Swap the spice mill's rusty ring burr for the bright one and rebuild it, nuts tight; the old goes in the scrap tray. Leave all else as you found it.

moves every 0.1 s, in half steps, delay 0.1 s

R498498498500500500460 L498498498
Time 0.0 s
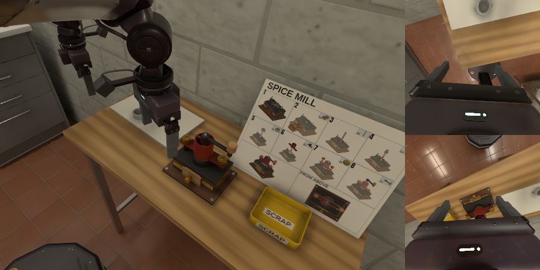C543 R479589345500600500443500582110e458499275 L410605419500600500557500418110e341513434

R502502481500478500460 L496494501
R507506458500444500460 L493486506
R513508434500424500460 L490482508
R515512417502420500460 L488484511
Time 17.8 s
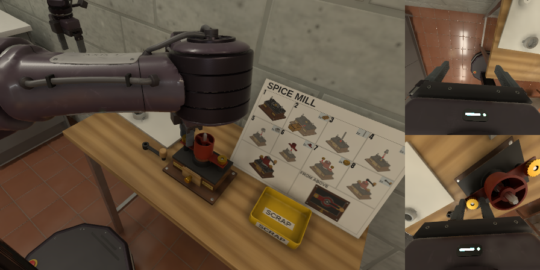C543 R493626381500600500532500405035e501532312 L385601464500600500580500440110e315513447

R498496498500616500500e501504504
R500498498500616500500e500494508
R500500498500616500500
R498500498500616500500
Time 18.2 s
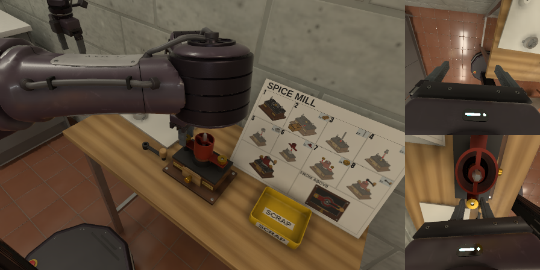C543 R493626381500600500446500416035e501532312 L385601464500600500580500440110e315513447

R498498498500616500500e500498508
R500498498500616502500e499486506
R500498498500608500483
R498500498500568500500
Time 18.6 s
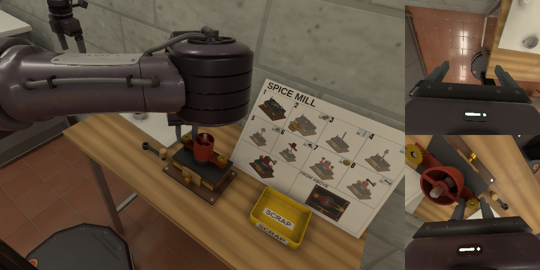C543 R493626381500600500401500489035e501531312 L385601464500600500580500440110e315513447

R498500498
R500498498
hold
hold
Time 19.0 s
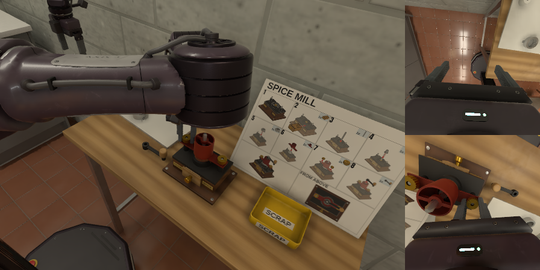C543 R493626381500600500402500519026e502532312 L385601464500600500580500440110e315513447

R498498498500492500500
R498498498500450500500
R498498498500406500500
R498498498500388500500e499484506
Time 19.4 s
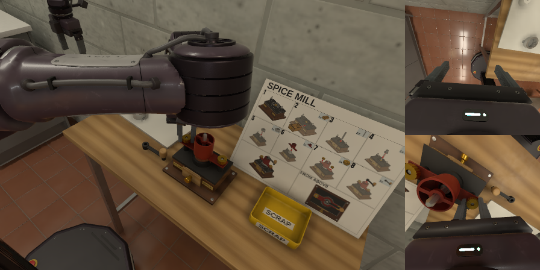C543 R493626381500600500400500492026e501532312 L385601464500600500580500440110e315513447

R498498498500384500500
R498498498500384500500
R498498498500384500500
R498498498500384500500e498482511
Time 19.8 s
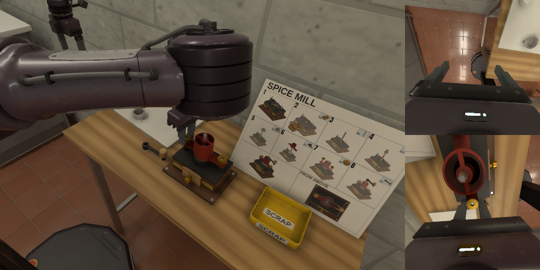C543 R493626381500600500443500418026e501530313 L385601464500600500580500440110e315513447

R498498498500384498500
R498498498500384498500
R498498498500382500500
R498498498500384500500e498482509
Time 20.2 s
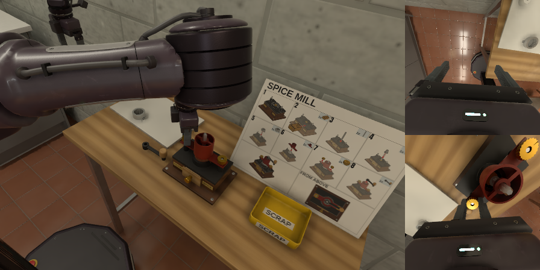C543 R493626381500600500529500404026e501527314 L385601464500600500580500440110e315513447

R498498498500384500500
R498498498500384500500e500500508
R498498498500384500500
R498498498500384500500
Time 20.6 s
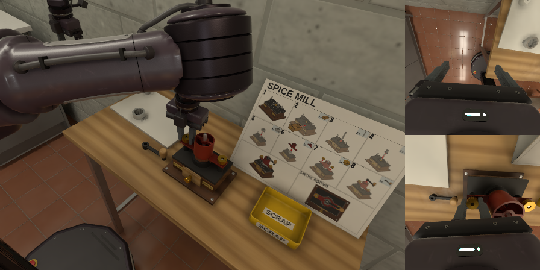C543 R493626381500600500593500462026e501525314 L385601464500600500580500440110e315513447

R498498498500384500500e501504504
R498498498500384500500
R498498498500384500500
R498498498500382500500e501502504
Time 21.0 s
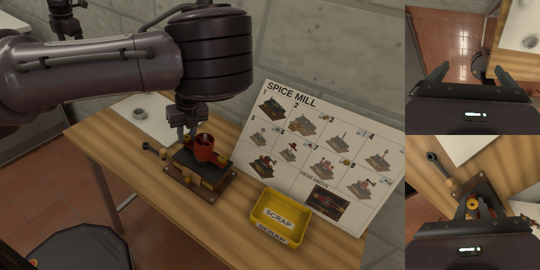C543 R493626381500600500587500549026e501525314 L385601464500600500580500440110e315513447

R498498498500382500500
R498498498502384500500
R498498498502392500510
R498498498500434498509
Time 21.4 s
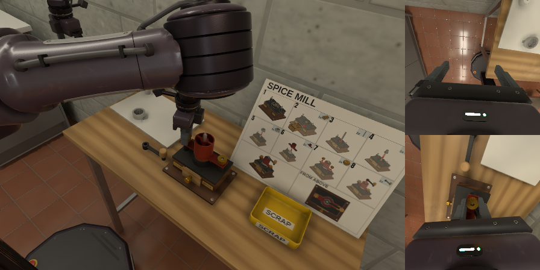C543 R493626381500600500517500599026e500524315 L385601464500600500580500440110e315513447

R498498498500478500500
hold
hold
hold
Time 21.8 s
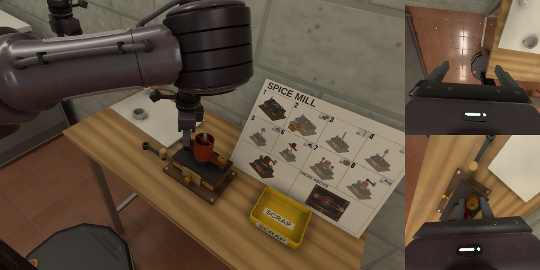C543 R493625381500600500497500600035e500523315 L384601464500600500580500440110e315513447

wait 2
R500498498500550498500
R500498498500600500500e502508500
R500498498502614500500
R498498498500616500500
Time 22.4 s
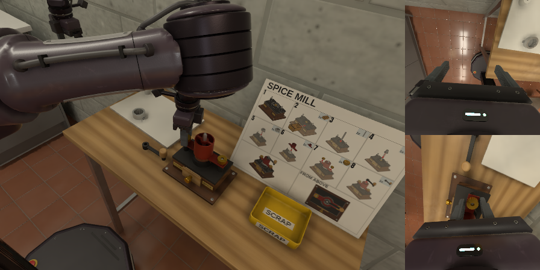C543 R493625381500600500544500590035e501525314 L384601464500600500580500440110e315513447

R497500497500616500500
R500500498500616500500e502510500
R500498498500616500500
R498498500500616500500
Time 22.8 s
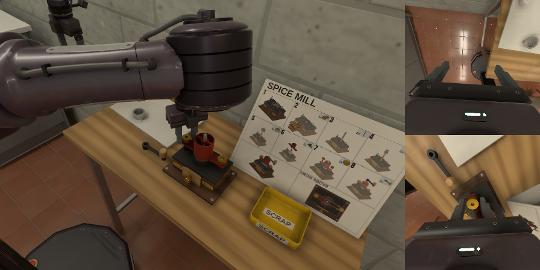C543 R493626381500600500598500521035e501528313 L385601464500600500580500440110e315513447

R498500498500616500500
R500498498500616500500e502508500
R500498498502616500500
R498498498500616500500
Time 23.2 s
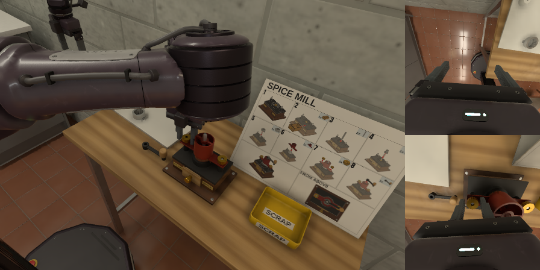C543 R493625381500600500578500437035e501531312 L385601464500600500580500440110e315513447

R497500497500616500500
R500500498500616500500e501506504
R498498498500616500500e500490508
R498498498500616500500
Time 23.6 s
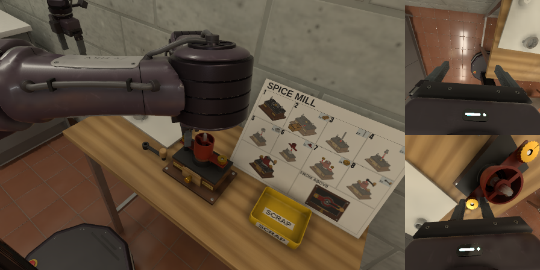C543 R493626381500600500510500401035e502533312 L385601464500600500580500440110e315513447

R498498500500616500500e501502504
R500500498500616500500
R500498498500616500500e500496508
R500498498500618500500
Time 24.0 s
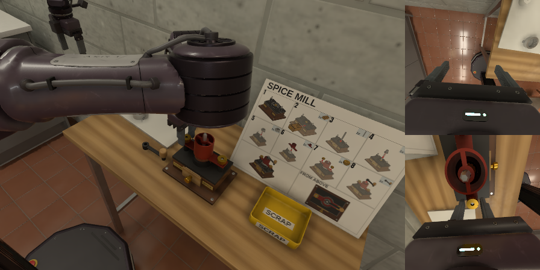C543 R493625381500600500429500430035e502533312 L384601464500600500580500440110e315513447

R498498500500616500500e501504506
R497500497500608500483e501500504
R497498497500566500500
R498498498500522500500
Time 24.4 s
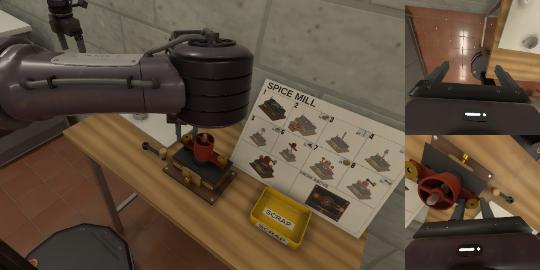C543 R493625381500600500400500510035e502532312 L385601464500600500580500440110e315513447

hold
hold
hold
R498500498500492500500
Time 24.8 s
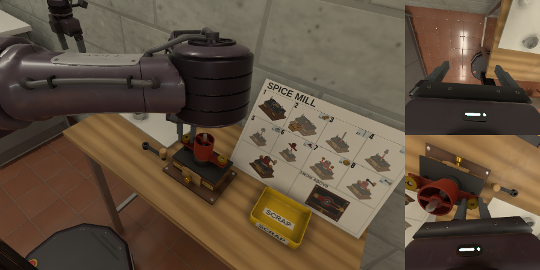C543 R493625381500600500402500519026e502532312 L385601464500600500580500440110e315513447

R498500498500450500490
R498500498500406500500e499488506
R498500498500386500500
R498498498500384500500
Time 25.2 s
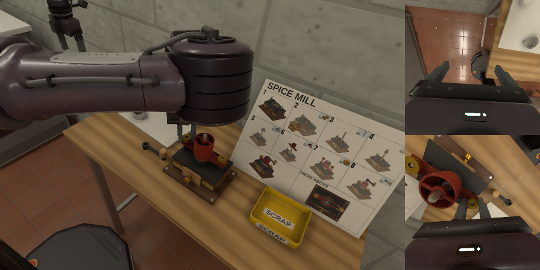C543 R493625381500600500402500482026e501531312 L385601464500600500580500440110e315513447

R498498498500384500500e498488511
R498498498500384500500
R498498498500384500500e498486511
R498498498500384500500
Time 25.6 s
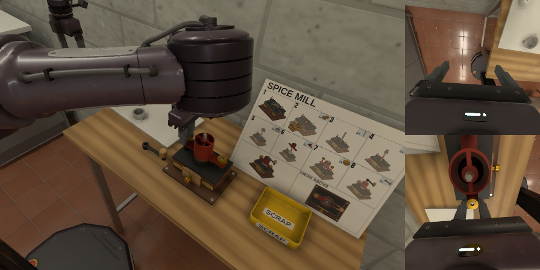C543 R493625381500600500463500407026e501528313 L385601464500600500580500440110e315513447

R498498498500384500500
R498498498500382500500e497484513
R498498498500384500500
R498500498500384498500
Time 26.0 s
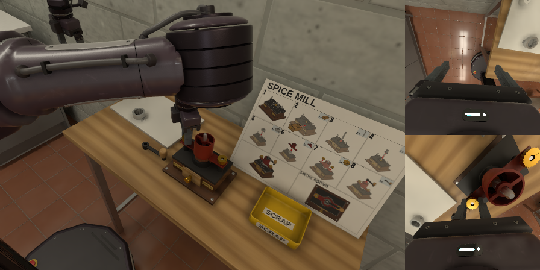C543 R493625381500600500540500408026e501525314 L385601464500600500580500440110e315513447

R498500498500384498500e501498504
R498498498500384500500
R498498498500384500500
R498498498500384500500e501504504
